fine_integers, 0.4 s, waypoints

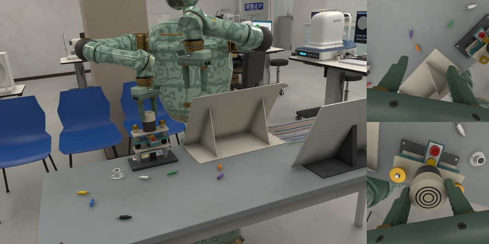R 443 -110 207, 1 0 -100, 87 -49 1, 53. L 537 96 343, 0 -1 -100, -51 -86 1, 62. Base. Camera 1590 268 603, -92 -19 -34, -18 98 -7
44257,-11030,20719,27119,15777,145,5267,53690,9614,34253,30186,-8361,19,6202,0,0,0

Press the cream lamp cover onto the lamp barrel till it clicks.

44220,-10833,20919,27129,15806,22,6567,53630,9574,34164,30185,-8359,26,6202,-3,43,-12
